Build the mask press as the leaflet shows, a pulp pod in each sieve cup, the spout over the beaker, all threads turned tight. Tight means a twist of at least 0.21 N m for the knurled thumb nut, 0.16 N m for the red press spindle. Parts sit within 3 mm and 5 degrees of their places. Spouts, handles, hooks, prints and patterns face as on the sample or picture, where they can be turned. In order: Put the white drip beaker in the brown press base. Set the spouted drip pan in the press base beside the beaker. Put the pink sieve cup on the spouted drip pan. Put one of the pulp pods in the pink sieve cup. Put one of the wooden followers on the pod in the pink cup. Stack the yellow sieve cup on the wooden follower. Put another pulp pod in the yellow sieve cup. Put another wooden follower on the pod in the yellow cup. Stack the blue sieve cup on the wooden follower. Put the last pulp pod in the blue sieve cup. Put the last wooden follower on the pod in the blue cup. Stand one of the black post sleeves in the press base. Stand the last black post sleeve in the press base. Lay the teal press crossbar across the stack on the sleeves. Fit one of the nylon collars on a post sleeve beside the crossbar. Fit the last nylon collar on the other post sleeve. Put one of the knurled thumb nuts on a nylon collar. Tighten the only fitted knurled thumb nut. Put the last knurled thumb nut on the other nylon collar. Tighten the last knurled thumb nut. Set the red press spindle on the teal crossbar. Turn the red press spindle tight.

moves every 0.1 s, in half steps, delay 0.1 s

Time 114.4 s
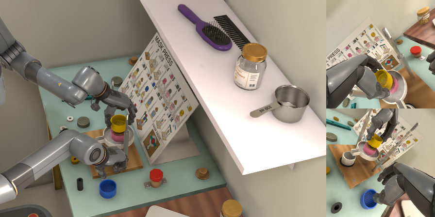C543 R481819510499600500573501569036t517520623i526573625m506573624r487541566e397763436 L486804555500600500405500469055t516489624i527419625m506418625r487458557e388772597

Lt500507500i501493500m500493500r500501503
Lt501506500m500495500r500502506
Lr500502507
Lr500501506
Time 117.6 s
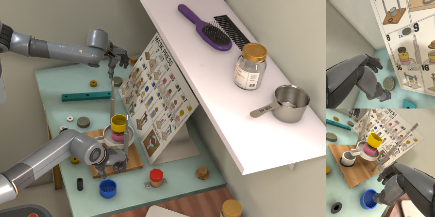C543 R481819510499600500573501569036t517520623i526573625m506573624r487541566e397763436 L479821646501600500446500416068t517496624i527412625m506411625r487460566e374768614

L499536502500498500500e504500500
hold
hold
hold
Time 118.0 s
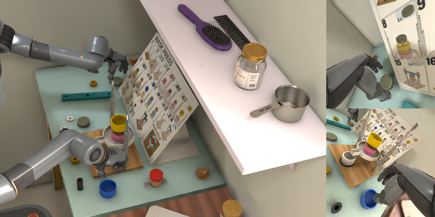C543 R481819510499600500573501569036t517520623i526573625m506573624r487541566e397763436 L478829648501600500447501415068t517496624i527412625m506411625r487460566e376768614

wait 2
L500510500t500496500i500504500m500505500
L500518500
L501522498m500505500
L501522498t500497500i500503500
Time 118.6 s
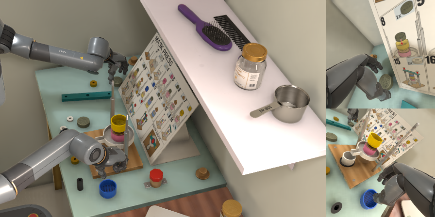C543 R481819510499600500573501569036t517520623i526573625m506573624r487541566e397763436 L478831648501600500448501415063t517493624i527414625m506415625r487460566e376768614

L500522500t500499500i500501500
L500518500t500495500i500503500m500503500r500500499
L500512500t500501500i500499500m500501500r500500501
Lt500496500i500502500m500502500r500501500
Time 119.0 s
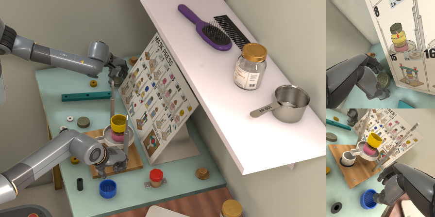C543 R481819510499600500573501569036t517520623i526573625m506573624r487541566e397763436 L479835648501600500447500415058t517491624i527416625m506417625r487460566e377769613

Lt499500500i500500499m500499500r500500501
Lt500499500i500501500
Lt500499500i500502500m500503500
Lt500496500i499505501m500505500
Li500505500m500505500
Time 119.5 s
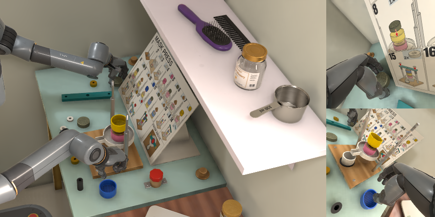C543 R481819510499600500573501569036t517520623i526573625m506573624r487541566e397763436 L479836648501600500447501415054t517489624i527418625m506419625r487460567e377769613

Lt500496500i500505500m500505500
Lt500496500i499506500m500505500
Lt500496500m500505500
Lt500500499i499506500m500501500
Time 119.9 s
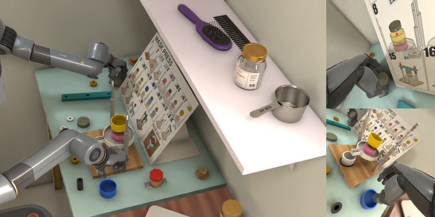C543 R481819510499600500573501569036t517520623i526573625m506573624r487541566e397763436 L479836648501600500447501415043t517485624i526425625m506425625r487460567e377769613

Lt500499499i500502499m500501499
Lt500494499i500503499m500503499r500500498
Lt500492499r500500497
Li500502500
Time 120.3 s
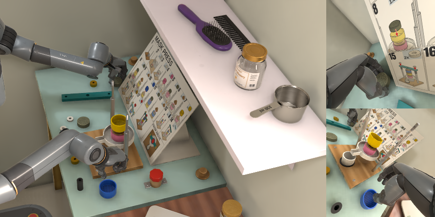C543 R481819510499600500573501569036t517520623i526573625m506573624r487541566e397763436 L479836648501600500447501415042t517485623i526427625m506426624r487460566e377769613

Lt501494500r500500497
Lr500500497
hold
Lr500499498
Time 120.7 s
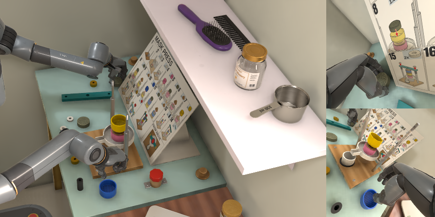C543 R481819510499600500573501569036t517520623i526573625m506573624r487541566e397763436 L479836648501600500447501415042t517484624i526427625m506426625r487460562e377769613

hold
L500496500
L500480500
L498458499
L500432494
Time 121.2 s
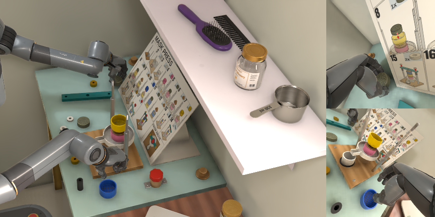C543 R481819510499600500573501569036t517520623i526573625m506573624r487541566e397763436 L479834648501600500447501415042t517484624i526427625m506426625r487459561e377769613

L502414484500502500500e487494512
L506412457500506500500e489496506
L507420434502510501500e494502498
L508426419500510500500e502506490
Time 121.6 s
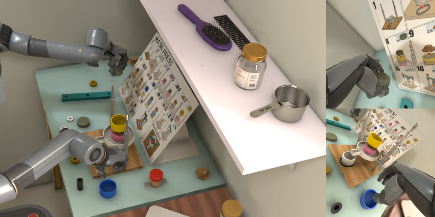C543 R481819510499600500573501569036t517520623i526573625m506573624r487541566e397763436 L479816642501600501445501416042t517484624i526427625m506426625r487459561e374768614

L510428416499512502500
L511428414499512502500
L511430412500512500500
L511430414500512500500
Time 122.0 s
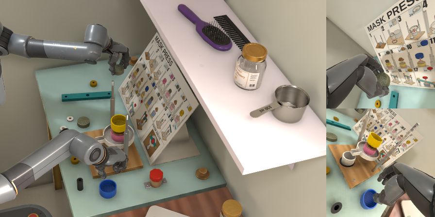C543 R481819510499600500573501569036t517520623i526573625m506573624r487541566e397763436 L481800624501600501438501421042t517484624i526427625m506426625r487459561e375769612

L511430414499512502500
L511428414499512502500e541498484
L511430414500512500500e545496484
L511430414500512500500e549496479
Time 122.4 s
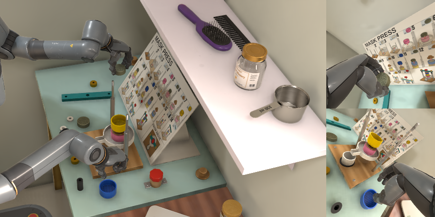C543 R481819510499600500573501569036t517520623i526573625m506573624r487541566e397763436 L483787607501600501432501427042t517484624i526427625m506426625r487459561e382770608

L510430416497510501500e556494473
L510430416497510501500
L511436414500512500500
L510454416500514500500e551482490
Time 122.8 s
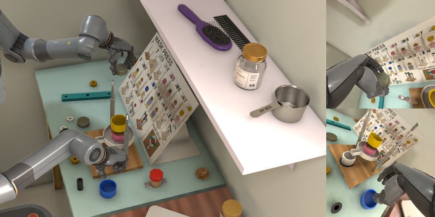C543 R481819510499600500573501569036t517520623i526573625m506573624r487541566e397763436 L485771587501600501426501433042t517484624i526427625m506426625r487459561e393768602

L507478419500514500500e539482498
L502510425500516500500e524488505
L499536426500516500500e510494508
L498562430497516501500e495502502
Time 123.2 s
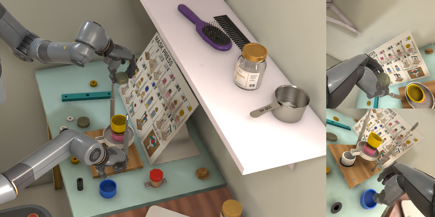C543 R481819510499600500573501569036t517520623i526573625m506573624r487541566e397763436 L486768569501600502419502442042t517484624i526427625m506426625r487459561e402765601

L498574435497516501500
L498568452498514499500
L497554469500510500500
L498540484
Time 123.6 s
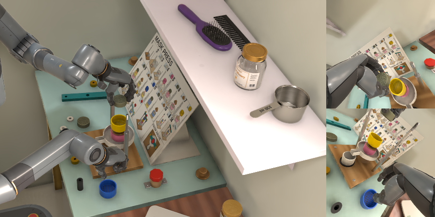C543 R481819510499600500573501569036t517520623i526573625m506573624r487541566e397763436 L486783557501600501413501451042t517484624i526427625m506426625r487459561e400766600

L499530491498502499500
L500524494498502499500
L500524496
L499526497
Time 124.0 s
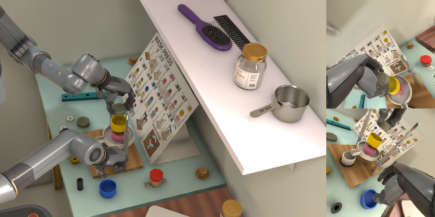C543 R481819510499600500573501569036t517520623i526573625m506573624r487541566e397763436 L486789555501600501412501452042t517484624i526427625m506426625r487459561e398767600

L499526497
L498526499
L500524500
L500514500
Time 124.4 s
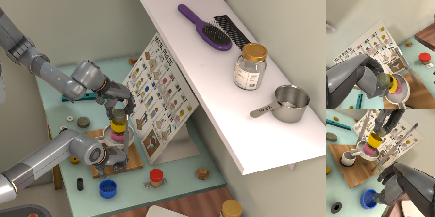C543 R481819510499600500573501569036t517520623i526573625m506573624r487541566e397763436 L486795555501600501412501452042t517484624i526427625m506426625r487459561e396768600

L500504500
hold
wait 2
L502502501502500501500
L503506499504500501500
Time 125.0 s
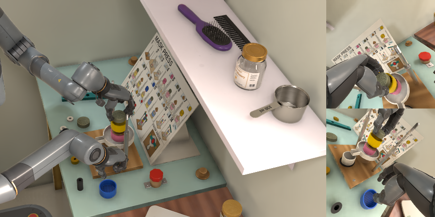C543 R481819510499600500573501569036t517520623i526573625m506573624r487541566e397763436 L486796555501600501412501452042t517484624i526427625m506426625r487459561e395768600

L503508499
L502508501501500503500
L502508501
L500508500
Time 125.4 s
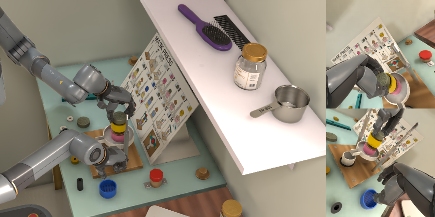C543 R481819510499600500573501569036t517520623i526573625m506573624r487541566e397763436 L486798555499600502412500452042t517484624i526427625m506426625r487459561e396768599

L500508500
L500508500t499495500m500504499r500500499e501498509
hold
hold
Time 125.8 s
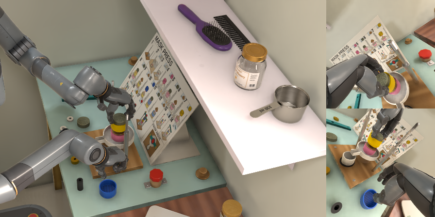C543 R481819510499600500573501569036t517520623i526573625m506573624r487541566e397763436 L486800555499600502412500452042t517484624i526427625m506426624r487459560e396768599

hold
Rt500494500i501506500m500506500 Lt500497500i500501500m500501500
R500498500t500489500i501511500m500512500 Lt501500500i500499500m500500501
Rt500484500i501516500m500516500 Lt500501500m500499500
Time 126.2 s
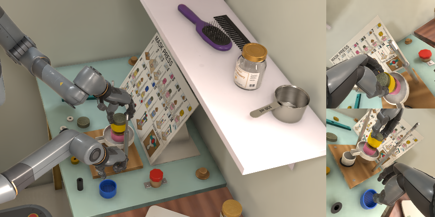C543 R481819510499600500573501569041t517518623i526576625m506576624r487541566e397763436 L486800555499600502412500452042t516485624i526427625m506426625r487459560e397768600

Lt500502500i500498500m500498500
R504488501 Lt500502500i500498500m500497500
R514478503499502497500 L500498500t500503500i500497500m500497500
R544484513498504499500 L499480502499500497500t500505500i501492500m500492500r500501503
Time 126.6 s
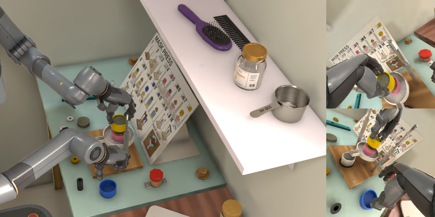C543 R482817510500600500573500569069t517504623i527590625m506589624r487541566e398763436 L486800555499600502412500452046t516487624i526425625m506424625r487459560e397768600

R573496523500506500500 L495462502t500502500i501493500m500494500r500501505
R592504528500506500500 L478460502498502499500i500495500r500501505
R598508530500508500500 L454470501498504499500r500500504
R600508531500508500500 L425496500498506499500
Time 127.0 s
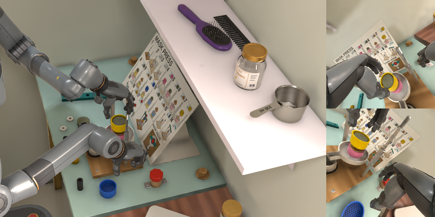C543 R498817515500600499576501565070t517504623i527590625m506590624r487541566e409767441 L483793555501600501412501453056t516490624i527418625m506418625r487460565e396768601

R598508530502508501500 L403520500500506500500t501499500
R598508530501510498500 L395536503500508500500e415506539
R600510529501512498500 L399546505500508500500e414498543
R601512527501516498500 L409558507499510502500e416492542
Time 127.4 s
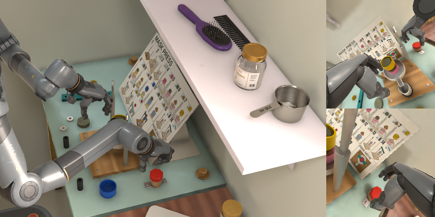C543 R519819522499600500580501560070t517504623i527590625m506590624r487541566e427768453 L463797555501600501409502458055t517489624i527418625m506418625r487460566e381770607

R603514524499520497500 L415566507499510502500e422484540
R601518521499524497500 L423570508500512500500
R600520518501528498500 L432572509500512500500
R595522516499530497500 L449560510499508502500
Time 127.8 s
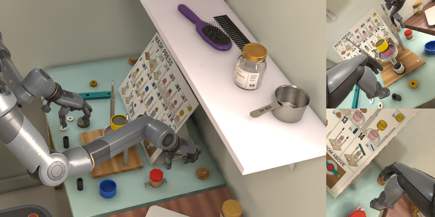C543 R541822527499600500588501547070t517504623i527590625m506590624r487541566e442765468 L445812557501600501406502466055t517489624i527418625m506418625r487460566e364767616

R583524514499528497500 L467542506499506502500
R553528506499518497500 L486522503
R523530501499508497500
R505520498
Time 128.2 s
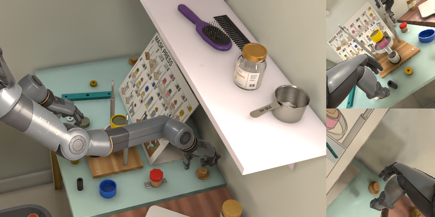C543 R555828529499600500595501532070t517504623i527590625m506590624r487541566e454756484 L439819558501600500405501469055t517489624i527418625m506418625r487460566e357764619

R501506498501502498500
R500500500
hold
hold
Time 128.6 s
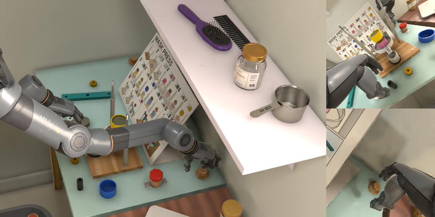C543 R555829529500600500595500531070t517504623i527590625m506590624r487541566e455756486 L439819558500600501405501469055t517489624i527418625m506418625r487460566e357765619

hold
hold
R498510499
R497522501499500502500
R499524502
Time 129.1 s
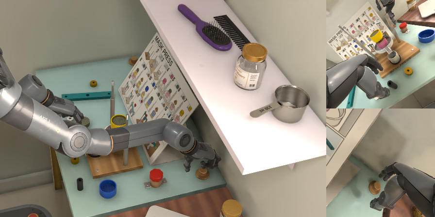C543 R555830529500600500595500531070t517504623i527590625m506590624r487541566e455755486 L439819558500600501405501469055t517489624i527418625m506418625r487460566e357765619

R502520501
R501520498
R501518498
hold
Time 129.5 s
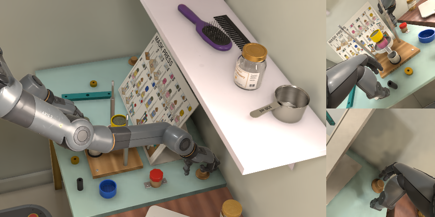C543 R555835529499600500595501531070t517504623i527590625m506590624r487541566e456753490 L439819558500600500405501469055t517489624i527418625m506418625r487460566e357765619

R500502500
hold
hold
R500502500t500508500i500496500m500494500
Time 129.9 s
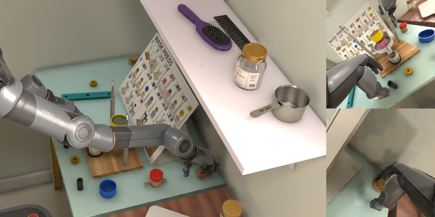C543 R555837529499600500595501531070t517504623i527590625m506590624r487541566e457752492 L439819558500600500405501469055t517489624i527418625m506418625r487460566e357765619

Rt500513500i499490499m500489500
Rt500514500i499489500m500488500
Rt500512500i499489500m500488500
Rt500501500i500496500m500496500
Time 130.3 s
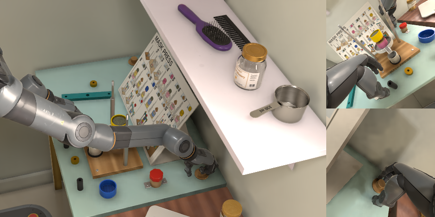C543 R555837529499600500595501531050t517514623i527581624m506581624r487541566e457752492 L439819558500600500405501469055t517489624i527418625m506418625r487460566e357765619

Rt500503500i500497500m500498500r500500499
Rt500499500i500498500m500499500r500499500
Rt500503500i500495500m500495500
Rt500504500r500500501
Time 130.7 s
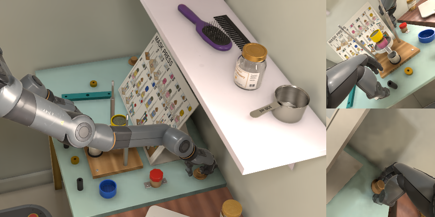C543 R555837529499600500595501531040t517518624i526576625m506575624r487540566e457752492 L439819558500600500405501469055t517489624i527418625m506418625r487460566e357765619

Ri500496500
Rt500507499i500497499m500498499r500500499
Rt500501500i500499500m500499500r500500499
Rt500503500i500498500m500498500
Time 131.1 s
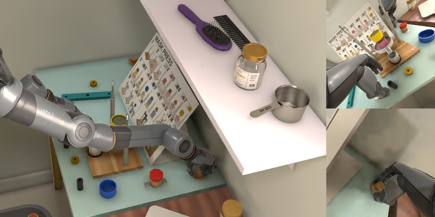C543 R555837529499600500595501531030t517524623i526571624m506570624r487540566e457752492 L439819558500600501405501469055t517489624i527418625m506418625r487460566e357765619

Rt500508498i500495499m500495499r500501498
Rt500499500i500500501m500501500r500500501
Ri500501500
Rt500495501i500503501m500503501
Ri500501500
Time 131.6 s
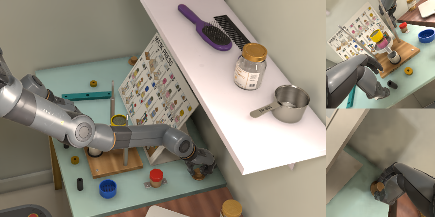C543 R555837529499600500595501531028t517525623i526570625m506569624r487540566e457752492 L439819558500600500405501469055t517489624i527418625m506418625r487460566e357765619

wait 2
Rt500505500i499494500m500495500
hold
Rt500505500i499494500m500495500
Rt500501500i500498500m500496500
